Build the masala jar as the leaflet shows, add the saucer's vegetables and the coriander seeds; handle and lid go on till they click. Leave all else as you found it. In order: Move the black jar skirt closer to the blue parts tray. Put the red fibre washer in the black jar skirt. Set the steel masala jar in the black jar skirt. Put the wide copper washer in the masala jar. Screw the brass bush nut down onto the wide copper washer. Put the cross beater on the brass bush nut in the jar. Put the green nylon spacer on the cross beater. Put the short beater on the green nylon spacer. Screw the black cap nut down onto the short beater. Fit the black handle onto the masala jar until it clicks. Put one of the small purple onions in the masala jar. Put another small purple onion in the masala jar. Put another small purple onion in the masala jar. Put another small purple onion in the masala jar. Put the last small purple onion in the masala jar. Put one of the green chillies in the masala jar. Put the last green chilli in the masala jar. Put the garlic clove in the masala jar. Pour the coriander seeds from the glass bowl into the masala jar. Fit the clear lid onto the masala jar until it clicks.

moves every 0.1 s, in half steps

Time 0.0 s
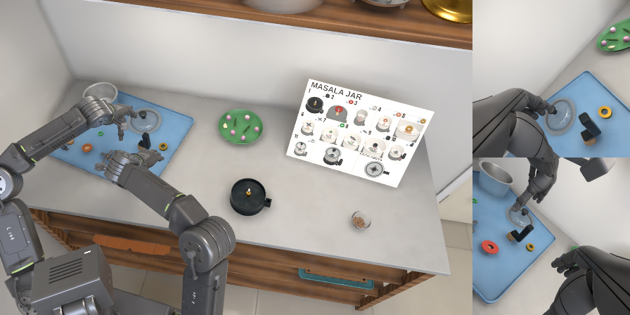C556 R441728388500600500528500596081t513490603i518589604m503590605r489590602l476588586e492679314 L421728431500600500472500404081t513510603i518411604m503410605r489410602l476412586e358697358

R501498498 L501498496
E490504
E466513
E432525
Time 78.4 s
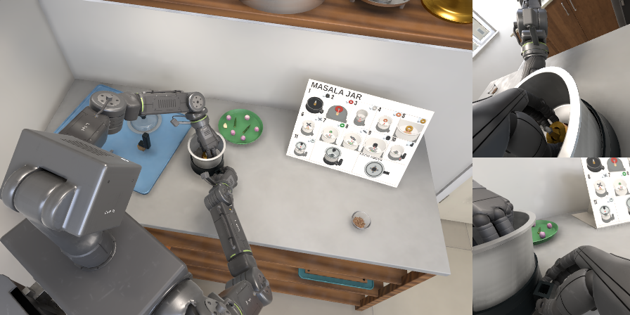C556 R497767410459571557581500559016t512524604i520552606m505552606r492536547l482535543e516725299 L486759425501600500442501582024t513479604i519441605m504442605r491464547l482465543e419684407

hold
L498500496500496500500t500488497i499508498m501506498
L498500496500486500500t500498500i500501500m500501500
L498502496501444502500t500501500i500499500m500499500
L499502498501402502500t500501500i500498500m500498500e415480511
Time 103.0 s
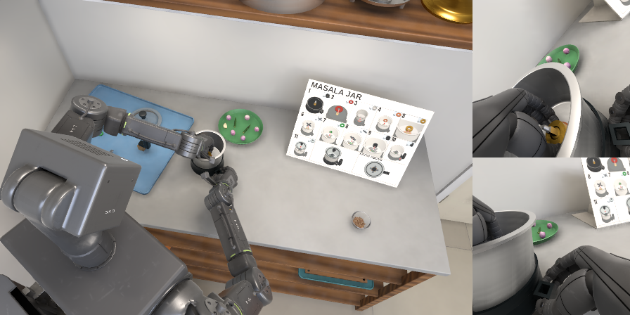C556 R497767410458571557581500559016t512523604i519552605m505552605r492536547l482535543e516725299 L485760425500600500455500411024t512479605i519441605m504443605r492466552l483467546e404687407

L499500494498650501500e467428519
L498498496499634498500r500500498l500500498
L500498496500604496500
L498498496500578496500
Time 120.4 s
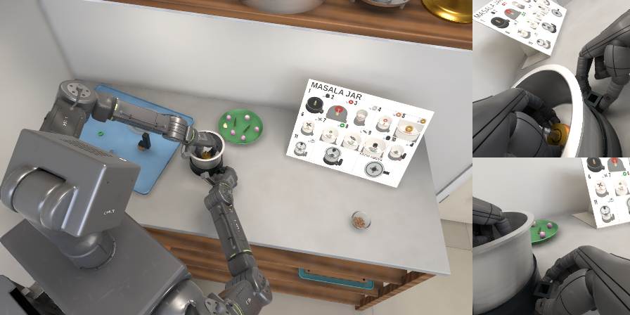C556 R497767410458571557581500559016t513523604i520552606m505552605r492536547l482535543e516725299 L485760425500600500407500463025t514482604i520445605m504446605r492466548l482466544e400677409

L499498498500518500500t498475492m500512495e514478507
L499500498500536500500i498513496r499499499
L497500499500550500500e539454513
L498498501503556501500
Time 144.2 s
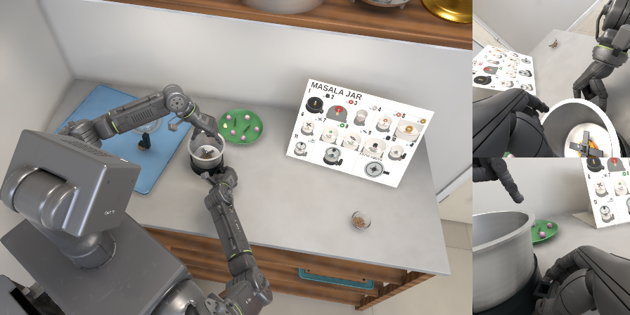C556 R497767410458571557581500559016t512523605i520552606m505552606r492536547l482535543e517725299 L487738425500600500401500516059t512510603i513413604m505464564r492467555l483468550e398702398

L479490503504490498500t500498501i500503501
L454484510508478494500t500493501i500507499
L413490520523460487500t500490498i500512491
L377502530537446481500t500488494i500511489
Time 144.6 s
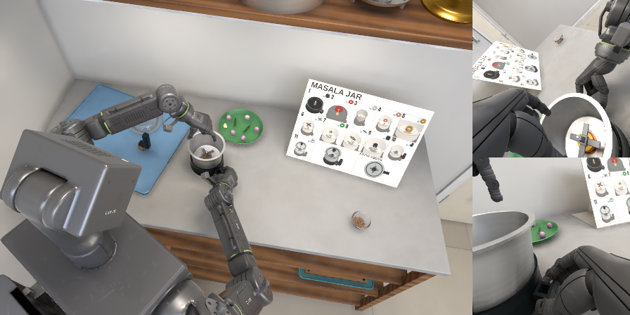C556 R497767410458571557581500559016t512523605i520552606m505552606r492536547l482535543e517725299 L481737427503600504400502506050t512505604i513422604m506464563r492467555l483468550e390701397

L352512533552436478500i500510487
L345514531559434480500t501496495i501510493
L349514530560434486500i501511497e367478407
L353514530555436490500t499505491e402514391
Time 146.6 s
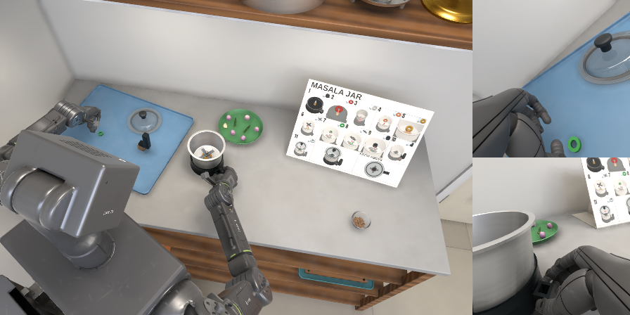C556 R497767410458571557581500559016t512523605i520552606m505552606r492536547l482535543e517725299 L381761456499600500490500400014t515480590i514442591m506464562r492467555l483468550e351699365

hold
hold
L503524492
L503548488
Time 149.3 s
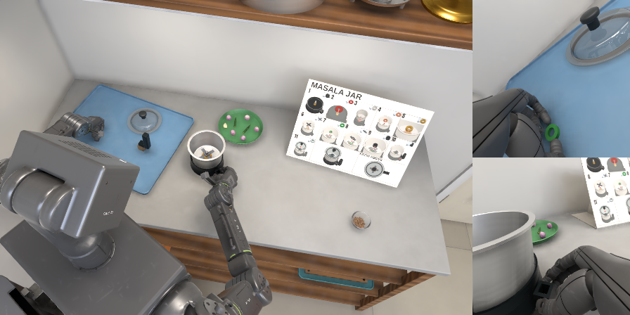C556 R497767410459571557581500559016t512524604i519552606m505552606r492536547l482535543e517725299 L382773455500600500491500400011t514477590i514443591m506464562r492467555l483468550e355705365

hold
Li501505500
L499500494i501505500
Lt500503500i500501500
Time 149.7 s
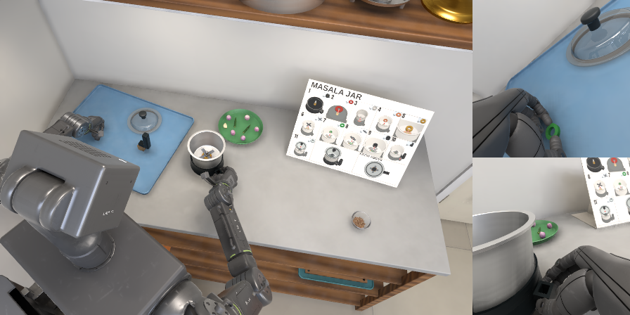C556 R497767410459571557581500559016t512524604i519552606m505552606r492536547l482535543e517725299 L382773455500600500491500400008t515475591i515446592m506464562r492467555l483468550e355705365

Lt500500499i500502499m500500499r500499499
L500500496t500498498i500503498m500500497r500500498l500500498
Lt500496498i501504498r500500497
Lm500500497
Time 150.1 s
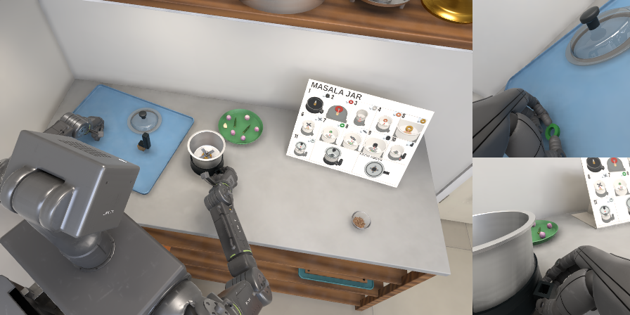C556 R497767410459571557581500559016t512524604i519552606m505552606r492536547l482535543e517725299 L381773455500600500491500400007t515475589i515447591m506464559r492467553l482468548e355705365

Lt500497500m500500497r500500498l501500498
Li500504499r500500498
Lm500500497r500500498l501500498
Lr500500498
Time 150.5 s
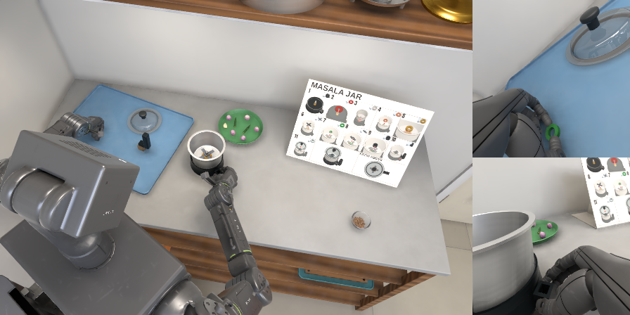C556 R497767410459571557581500559016t512524604i519552606m505552606r492536547l482535543e517725299 L382773455500600500491500400007t514475590i515447591m506464556r492467551l483468546e355705365

hold
L501494497
L501484497m500499499r500499499l500499499
L501476497
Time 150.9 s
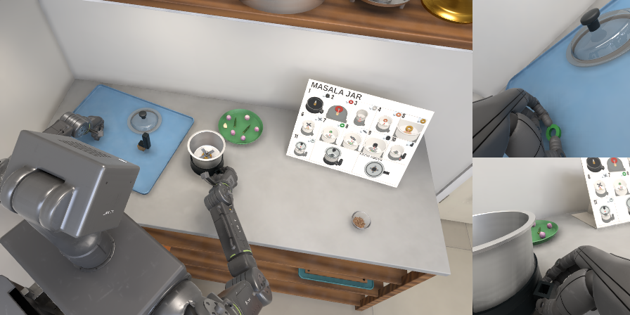C556 R497767410459571557581500559016t512524604i519552606m505552606r492536547l482535543e517725299 L382772455500600500491500400008t514475590i515447591m506463555r492466550l483467545e355705365

L501470497t501496499i501504499
L501460497
L501442497t501495498r499499499l500499499
L501422497
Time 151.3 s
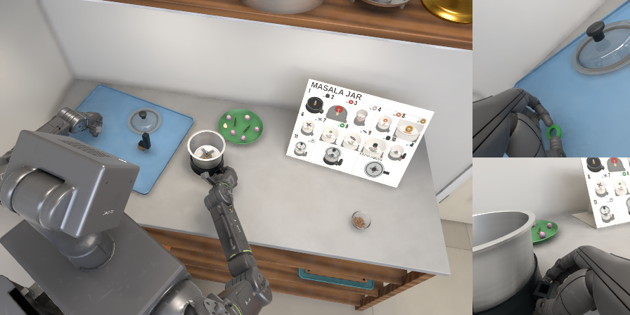C556 R497767410458571557581500559016t512524604i519552606m505552606r492536547l482535543e517725299 L381765455500600500491500400008t515475591i515448592m506463554r492465549l482466544e353702364

L503400497
L519394493500504500500
L543402484500514500500
L570422479500524500500
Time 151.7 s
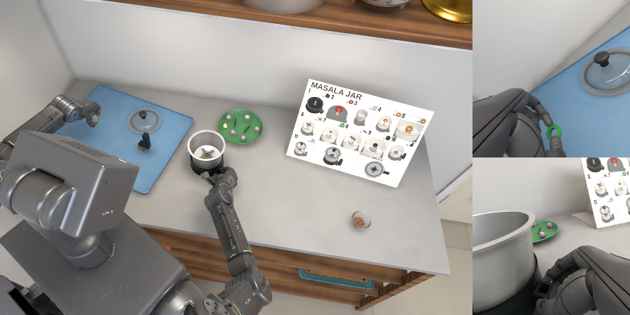C556 R497767410459571557581500559016t512524604i519552606m505552606r492536547l482535543e517725299 L384751454500600500489500401008t515475591i515447592m506463554r491465548l482466544e349697364

L592448471500532500500
L606470467500536500500e503480525
L613484463500538500500
L617490462499540498500
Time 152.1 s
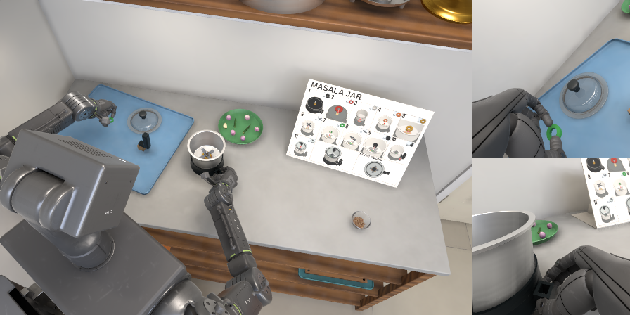C556 R497767410459571557581500559016t512524604i519552606m505552606r492536547l482535543e517725299 L401745449499600501469500405008t515475591i515447592m506463554r491465548l482466544e348693367

L618492464499540498500
L618492464499540498500
L618492464499538498500
L618490464499538498500
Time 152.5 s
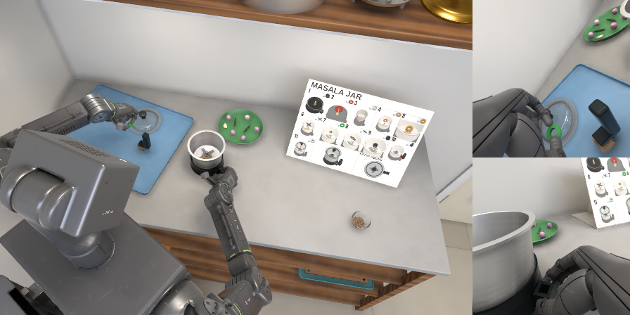C556 R497767410459571557581500559016t512524604i519552606m505552606r492536547l482535543e517725299 L420744444499600500449500414008t515475591i515447592m506463554r491465548l482466544e351692373

L615492463500540500500
L616490464500540500500
L616492464499540498500
L618490464499540498500
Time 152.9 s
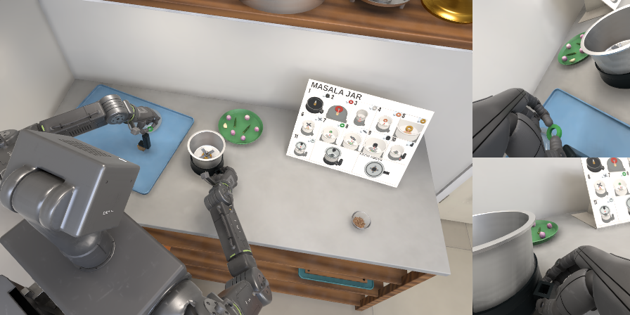C556 R497767410459571557581500559016t512524604i519552606m505552606r492536547l482535543e516725299 L438743439499600500432499426008t515475591i515447592m506463554r491465548l482466544e358694381

L618492464499540498500
L618490464501540497500
Rt501518494i499490496m500492496 L620490465501540497500
L620490465499540498500
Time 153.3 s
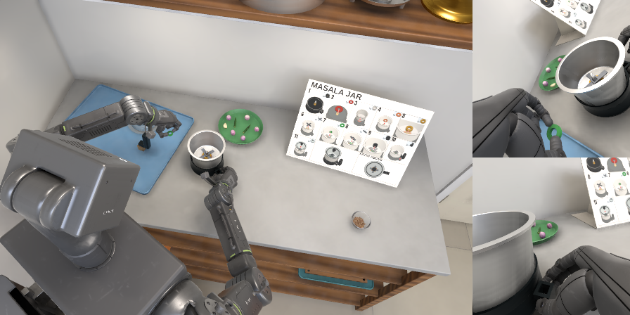C556 R497767410459571557581500559016t512524604i520552606m505552605r492536547l482535543e516725299 L456742434499600500418500443008t515475591i515447592m506463554r491465548l482466544e369700386

L620490465499540498500
L618490464500538500500
L618490464502538499500
L608500466502536499500
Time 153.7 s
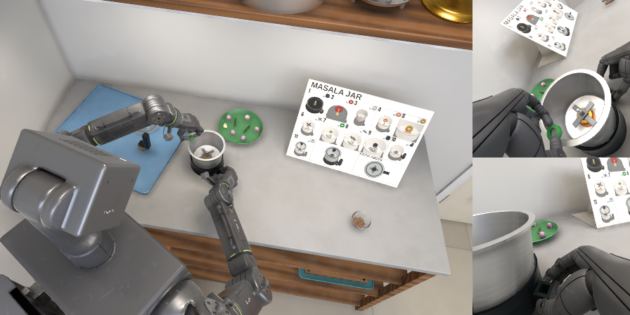C556 R497767410459571557581500559016t512523604i520552605m505552605r492536547l482535543e516725299 L475740428499600500408499461008t515475591i515447592m506463554r491465548l482466544e384706390

L592514471501530497500
L564522477499522498500
L537518485
L516508491502506499500
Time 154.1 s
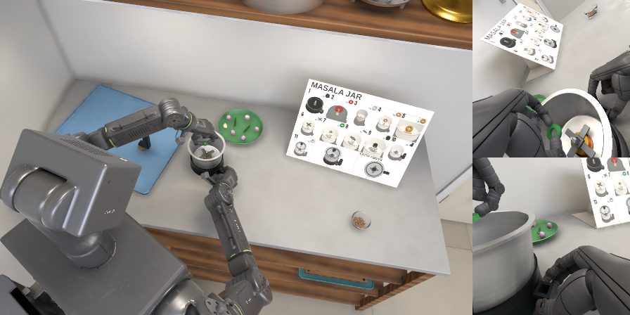C556 R497767410458571557581500559016t512523604i520552605m505552605r492536547l482535543e516725299 L485744425500600500404500472007t515475591i515448592m506463554r491465548l482466544e394709392

L506500495502502499500
hold
hold
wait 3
L499500498
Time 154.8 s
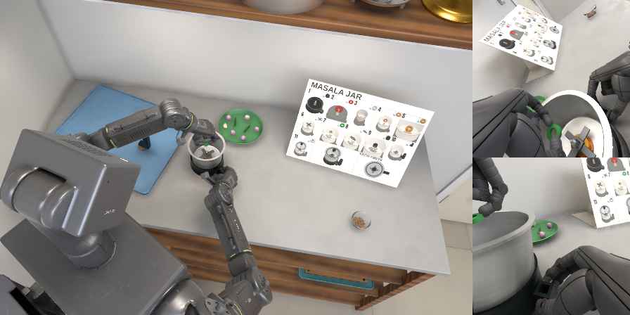C556 R497767410458571557581500559016t512523604i520552605m505552605r492536547l482535543e516725299 L486744425500600500404500473007t515475591i515448592m506463554r491465548l482466544e395709392

hold
hold
Rt502518494
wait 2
L500522496
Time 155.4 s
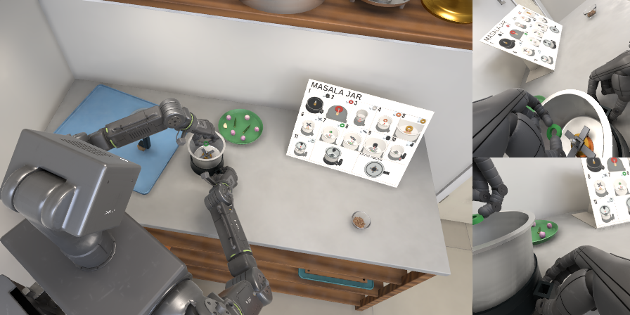C556 R497767410458571557581500559016t513523604i520552605m505552605r492536547l482535543e516725299 L485744425500600500404500473007t515475591i515448592m506463554r491465548l482466544e395709392

L500544496
L500556496
L498556496
L498546496
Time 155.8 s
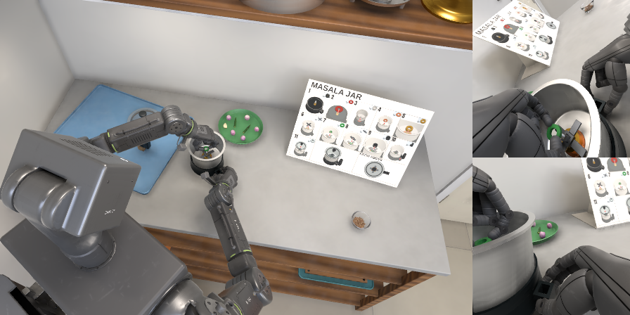C556 R497767410458571557581500559016t513523604i520552605m505552605r492536547l482535543e516725299 L485752425500600500404500473007t515475591i515448592m506463554r491465548l482466544e395711390

L501536497
L501530497
L501526497
L498518496
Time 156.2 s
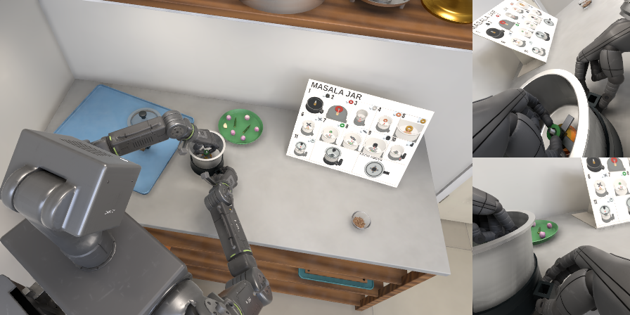C556 R497767410458571557581500559016t513523604i520552605m505552605r492536547l482535543e516725299 L486757425500600500404500473007t515475591i515448592m506463554r491465548l482466544e396713388

hold
hold
hold
hold
Lt501498499i500502499
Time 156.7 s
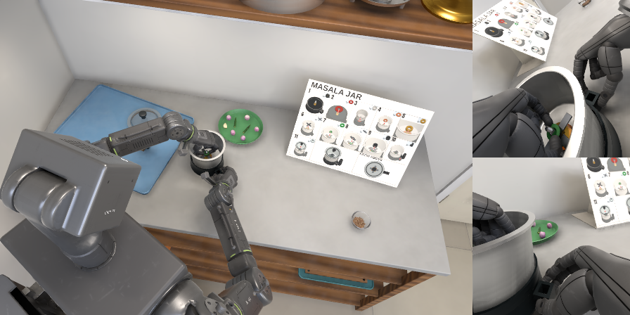C556 R497767410458571557581500559016t513523604i520552605m505552605r492536547l482535543e516725299 L485758425500600500404500473007t515475590i515447592m506463554r491465548l482466544e395713388

Lt500501500i500501500
Li500499500
Lt500502500i500498500
Lt500502500
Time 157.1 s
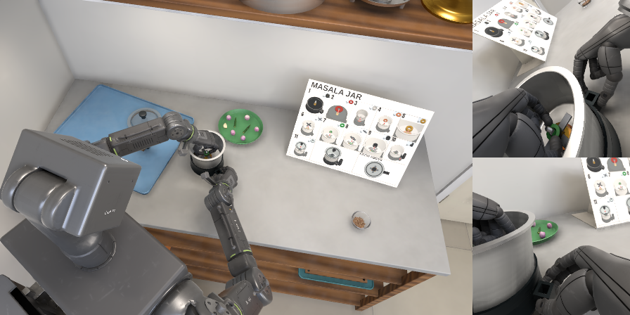C556 R497767410458571557581500559016t513523604i520552605m505552605r492536547l482535543e516725299 L485758425500600500404500473009t515476590i515446592m506463554r491465548l482466544e395713388

L501498497t500501500
L501486497
L501462497i500499500m500500502r500500502l500500501
L501428497m500500505l500501503
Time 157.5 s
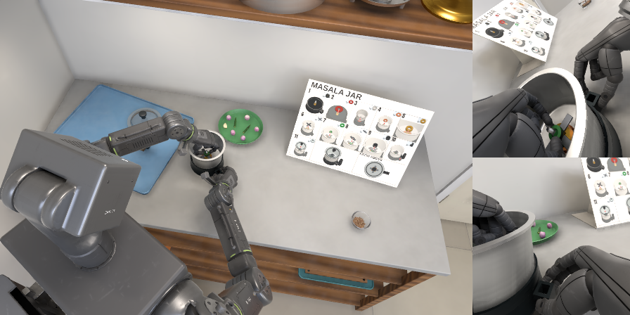C556 R497767410458571557581500559016t513523604i520552605m505552605r492536547l482535543e516725299 L485757425500600500404500473010t515477590i515445592m506463555r491465549l482466544e395713388

L501392497m500501506r500501505
L485370500498502496500m500500505l501502503
Rt503519494 L460362503495506489500m500500503r500501504l501501502
L417394507490508478500i499500500m500500502r500500502l500501502
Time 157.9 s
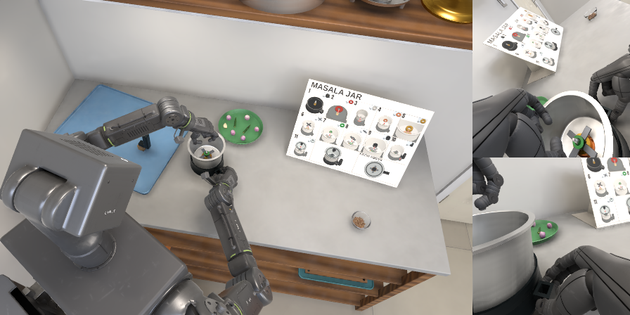C556 R497767410458571557581500559016t513523604i520552605m505552605r492536547l482535543e516725299 L485742425501600500404501473010t515477590i515444592m506463561r492466553l482467547e392708392

L377444510488512468500r500500502
L347492513484512461500l500500501e351460449
L334520517483512459500l500500501e358468431
L328532519483510459500e385482421
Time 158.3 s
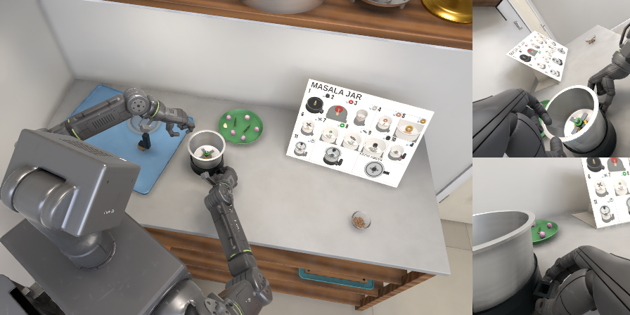C556 R497767410458571557581500559016t513523604i520552605m505552605r492536547l482535543e517725299 L463734427520598491404518479010t515477590i514444592m506464562r492466555l482468549e370701387

L327536522487508462500l500499501e414500418
L325538521489502467500
L324540519494496472500
L325542517497486479500
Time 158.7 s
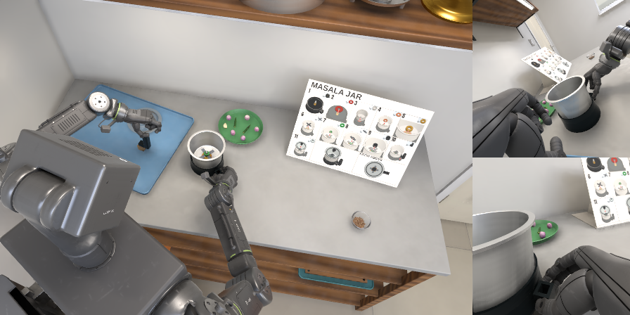C556 R497767410458571557581500559016t513523604i520552605m505552605r492536547l482535543e517725299 L437739431538591484409535480010t515477590i514444592m506464562r492466556l482467550e358702373

L326542514503478488500
L327542511508466498500
L327542511512456508500e460500417
L327542511515446517500e460494413
